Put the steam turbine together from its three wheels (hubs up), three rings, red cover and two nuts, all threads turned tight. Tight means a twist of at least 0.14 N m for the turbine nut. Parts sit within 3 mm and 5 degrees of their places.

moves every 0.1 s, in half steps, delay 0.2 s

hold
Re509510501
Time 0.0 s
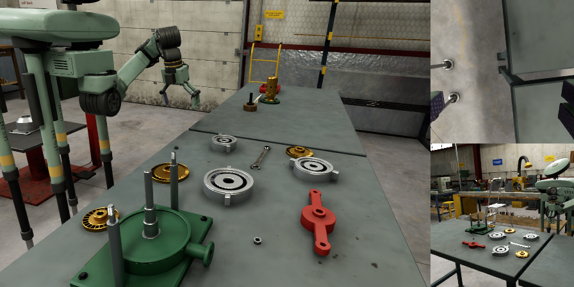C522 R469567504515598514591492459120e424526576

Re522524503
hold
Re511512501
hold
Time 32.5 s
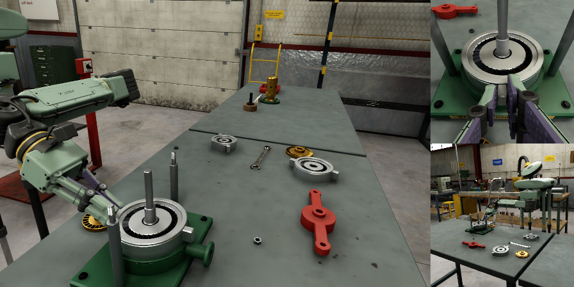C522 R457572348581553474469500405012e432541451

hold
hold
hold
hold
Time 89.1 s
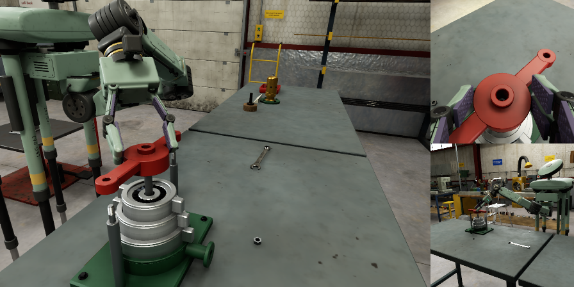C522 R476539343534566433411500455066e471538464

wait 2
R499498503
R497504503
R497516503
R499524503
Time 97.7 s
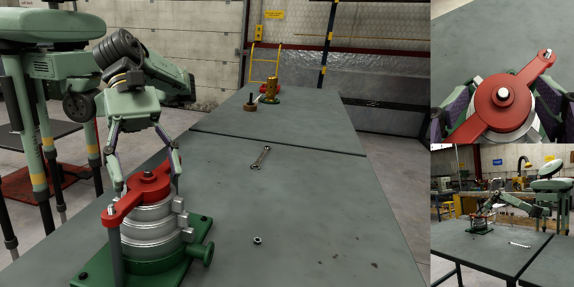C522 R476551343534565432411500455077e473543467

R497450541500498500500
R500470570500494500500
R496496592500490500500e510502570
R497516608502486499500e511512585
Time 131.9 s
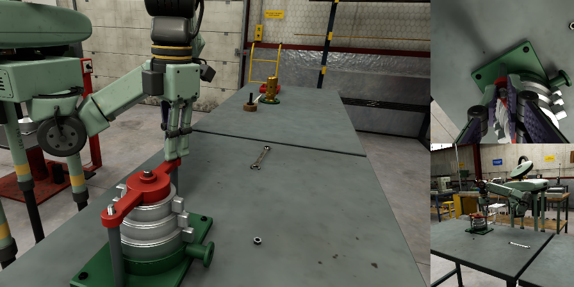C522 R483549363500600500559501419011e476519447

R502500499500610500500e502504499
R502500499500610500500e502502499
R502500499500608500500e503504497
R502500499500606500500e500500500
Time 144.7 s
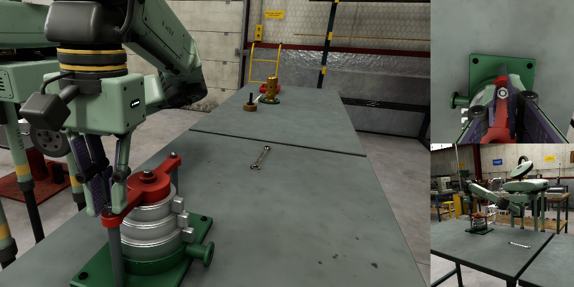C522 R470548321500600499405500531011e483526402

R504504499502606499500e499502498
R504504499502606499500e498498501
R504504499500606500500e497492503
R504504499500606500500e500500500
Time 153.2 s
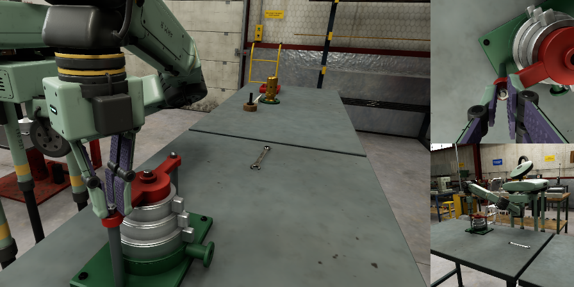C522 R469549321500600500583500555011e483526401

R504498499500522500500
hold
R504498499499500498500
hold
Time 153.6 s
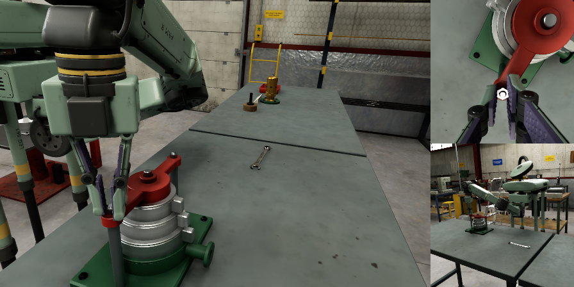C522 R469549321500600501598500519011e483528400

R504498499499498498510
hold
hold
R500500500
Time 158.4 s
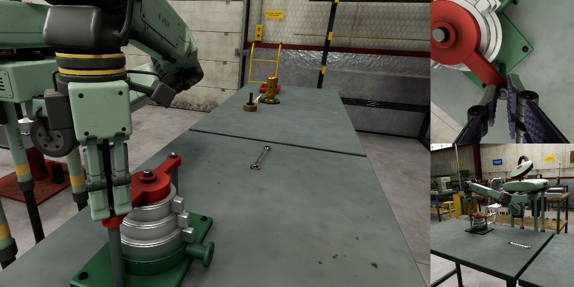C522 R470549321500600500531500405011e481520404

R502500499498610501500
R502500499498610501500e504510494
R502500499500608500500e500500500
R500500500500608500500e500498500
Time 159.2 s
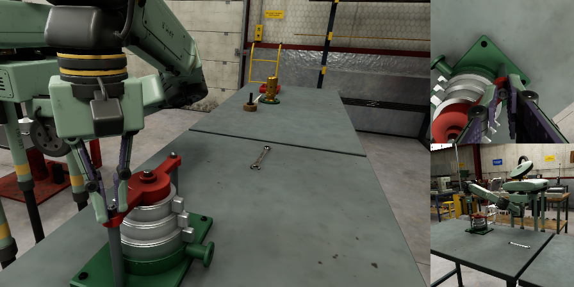C522 R470549321500600500403500475011e483526402

R500498500500608500500e500500500
R500498500501608502500e498498501
R501498502501610502500e498496501
R501498502501612502500e500500500
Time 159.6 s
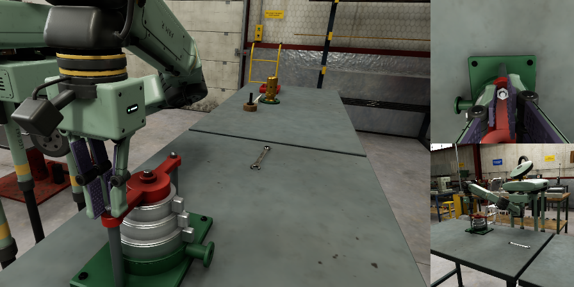C522 R470549321500600501414499551011e483526401

R501498502500610500500e500500500
R501498502500608500500e500498500
R501498502501608502500e500500500
R503498501501608502500e498498501
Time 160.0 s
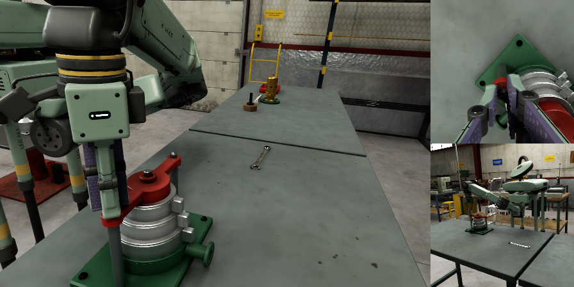C522 R470549321500600501479499598011e483525401

R503498501500610500500
R503498501500610500500e500500500
R503498501500612500500e500500500
R503498501500608500500e499494503
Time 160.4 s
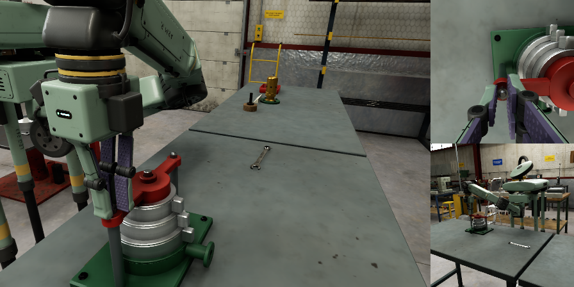C522 R470549321500600501555499583011e483526401

R503498501500608500500
R504498501500584500500
R504498501500542500500e501506497
hold
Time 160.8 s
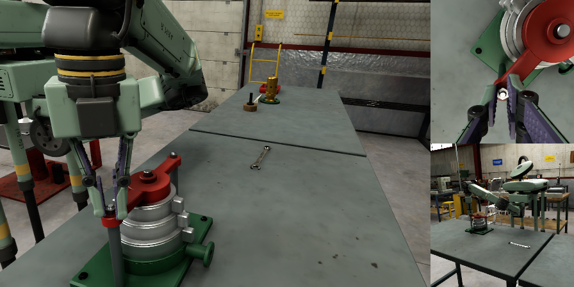C522 R469549321500600501597500524011e484528400

hold
hold
R504498501499498498510
hold
hold
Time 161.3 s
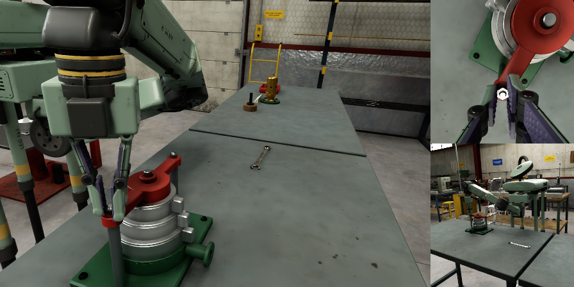C522 R469549321500600501598500519011e483527400

hold
hold
hold
R500500500500476500500
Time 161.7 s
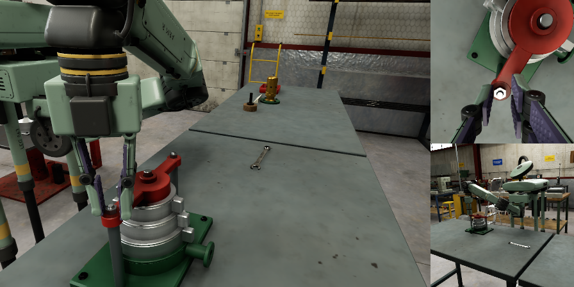C522 R470549321501600500598499519021e483527401

R500500500500434500500
R500500500500402500500
R498500501500390500500
R500500500500390500500
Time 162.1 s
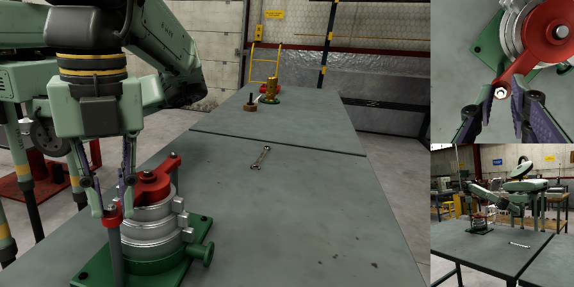C522 R470549321501600501582499557021e482524402

R500500500500392500500
R500500500500390500500e489478510
R500498500500392500500e492486507
R500500500500392500500e499498503
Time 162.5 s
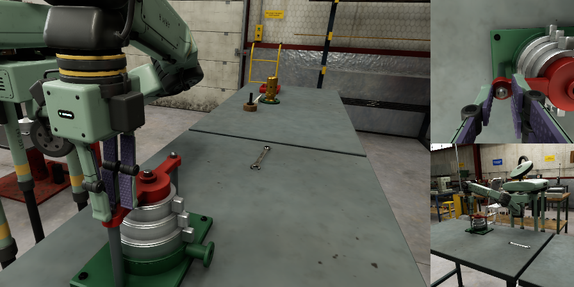C522 R470549321500600501515499599021e479518405

R500500500499390498500e501498502
R500500500500390500500e504504501
R500500500500390500500e502504499
R500500500500390500500e500502500
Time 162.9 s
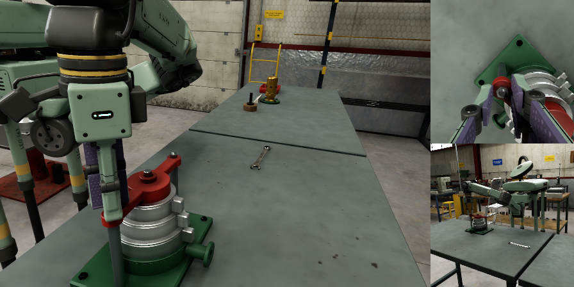C522 R470549321500600501440499580021e479517405

R500500500499390498500e499498503
R500498500499390498500e499496503
R500500500500390500500e502502499
R500500500500390500500e500500500
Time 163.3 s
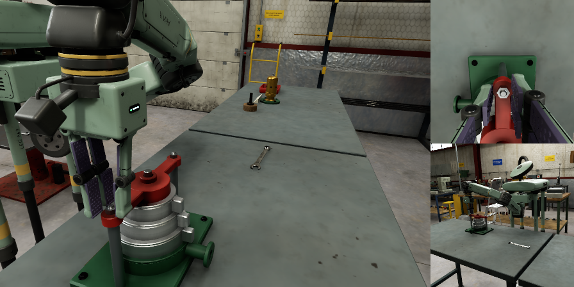C522 R470549321500600500401500512021e479517406

R500500500500388500500e502504499
R498500501500390500500e502502499
R499500498500390500500e500500500
R500500500500390500500e498496501
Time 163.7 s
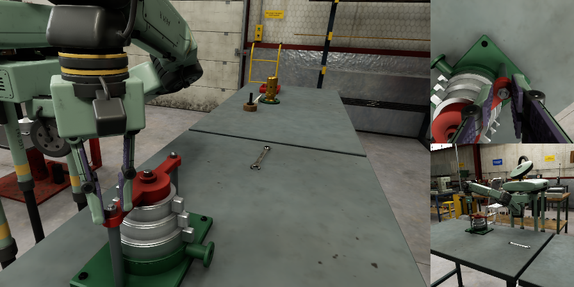C522 R470549321499600500423500437021e479518406

R500500500500390500500e499496503
R500500500500390500500e502502499
R500500500500392500500e500500500
R500500500500392500500e501504497
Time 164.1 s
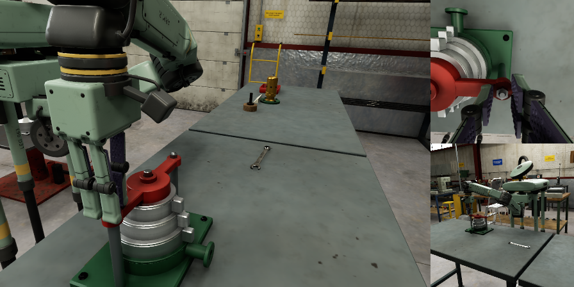C522 R470549321500600500493500400021e479517406

R500500500502388499500
R500500500500416500500e489482506
R500500500500456500500
R500500500500488500500
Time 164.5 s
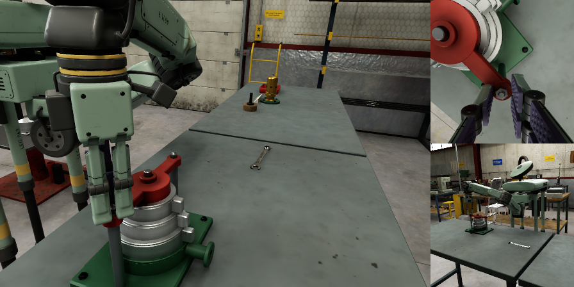C522 R470549321500600500562500421021e478515406

hold
hold
hold
R501500502500500500479
hold
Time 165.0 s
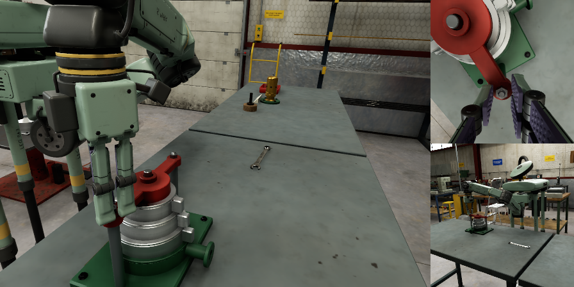C522 R470549321500600500566500425021e477515406

R500500500
hold
hold
hold
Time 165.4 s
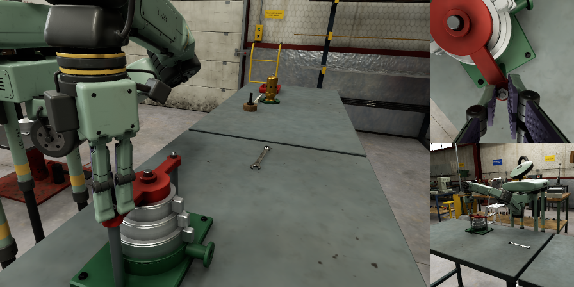C522 R470549321500600500566500425013e478515407

hold
hold
R502500499500508500500
R500500500500546500500
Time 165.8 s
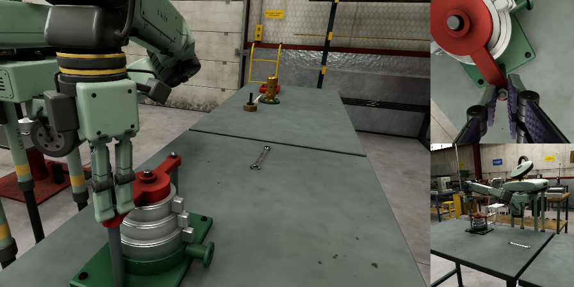C522 R470549321500600500566500425012e478515407

R500500500500586500500
R500500500500606500500
R500500500500610500500e522542482
R500500500500610500500
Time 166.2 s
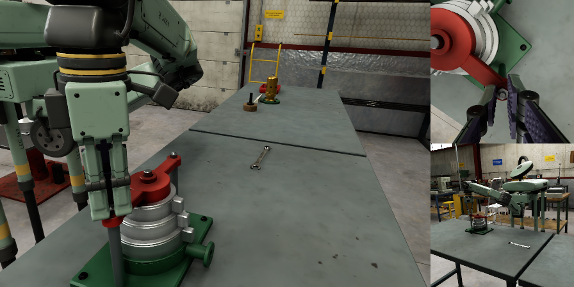C522 R470549321500600500520500402012e480520405

R500500500500608500500
R500500500500610500500e503512497
R501500502500612500500e501504502
R501500502500612500500e499496504
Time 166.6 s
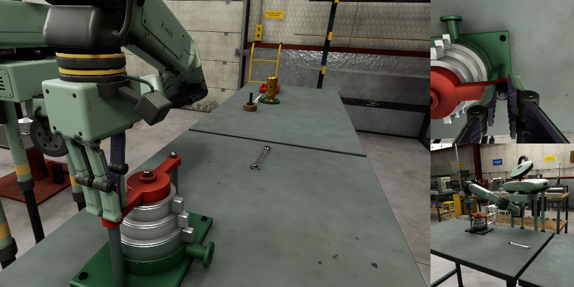C522 R470549321501600500443500418012e483526402

R501500502501612502500e501500502
R501500502501608502500e499498503
R501500502500608500500e500502500
R503500501500608500500e500498500
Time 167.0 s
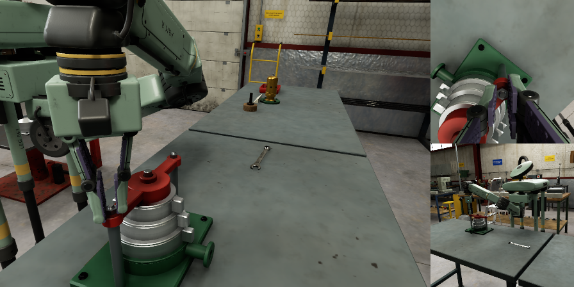C522 R470549321500600500401500485012e483526402

R503500501500610500500e501502497
R503500501500610500500e498496501
R503500501500612500500e499500498
R503500501500608500500e498494501
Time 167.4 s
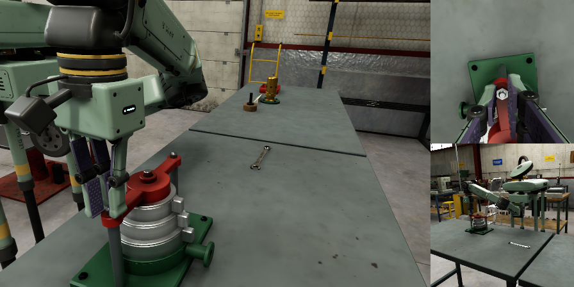C522 R469549321499600500421500562012e483526402

R504500501500608500500
R504500501499608498500e501502497
R504500501499608498500e500500500
R504500501499610498500e497492503
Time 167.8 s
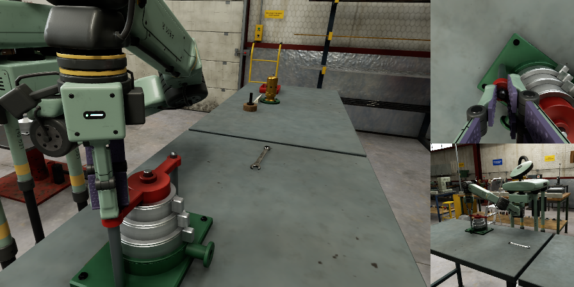C522 R469549321499600500489500599012e483526401

R504500501499612498500e501504497
R504500499499610498500e499496503
R504500499500604500500e500500500
R503500501500568500500
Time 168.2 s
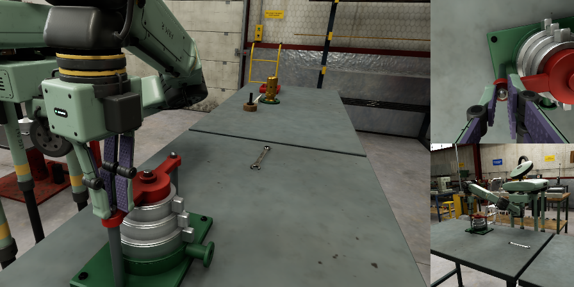C522 R470549321500600500564500577012e483526401

R504500501
R504500501501506497500
hold
R504500499499502498533
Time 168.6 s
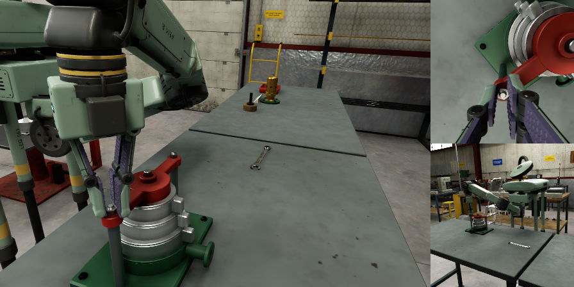C522 R469549321499600500583500555012e483527401

hold
hold
R504500499
hold
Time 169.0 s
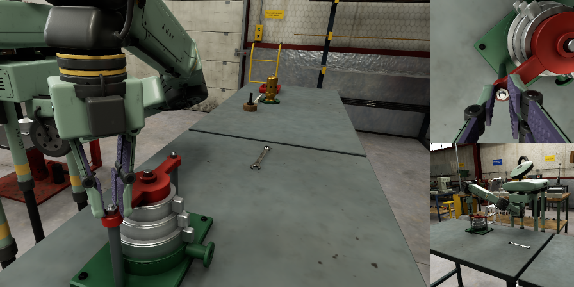C522 R470549321500600500584500554025e483527401

hold
hold
hold
R500496500
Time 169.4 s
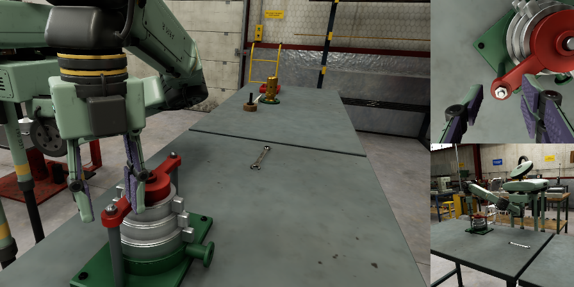C522 R470549321500600500584500554045e483527401

R500474500
R500450500497500499500
R498442501489500491500e483464514
R497450503478500484500
R496458506472500480500
